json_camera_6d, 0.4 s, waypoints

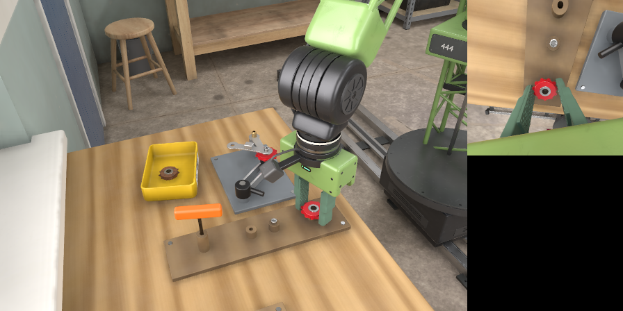R 133 98 683, 7 79 61, -65 -42 63, 40. Camera 517, -7 -79 -60
{"arm": {"position": [0.133, 0.098, 0.683], "rotation": [-0.756, 0.437, -0.487, -0.651, -0.424, 0.630], "gripper": 0.040}}

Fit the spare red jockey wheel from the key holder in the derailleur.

{"arm": {"position": [0.133, 0.095, 0.681], "rotation": [-0.756, 0.436, -0.488, -0.651, -0.424, 0.630], "gripper": 0.030}}
